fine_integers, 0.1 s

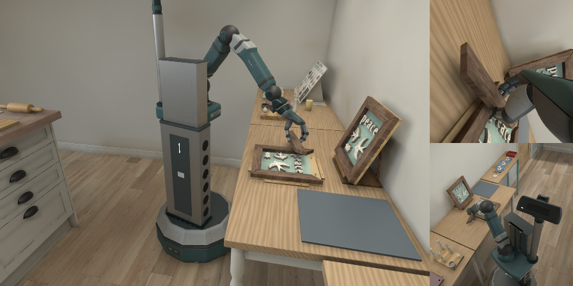R -56 -595 925, -43 -16 -89, 37 -93 -1, 32, tips 15 25 124, 24 71 125, 6 73 125. Base. Camera -1215 -846 1432, 78 46 -42, 51 -86 1
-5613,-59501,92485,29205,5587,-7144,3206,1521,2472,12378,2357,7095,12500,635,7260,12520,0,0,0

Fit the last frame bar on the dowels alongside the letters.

-6658,-60612,92475,29269,5401,-7158,1704,1646,5679,11174,2167,5537,12103,553,5188,11724,0,0,0
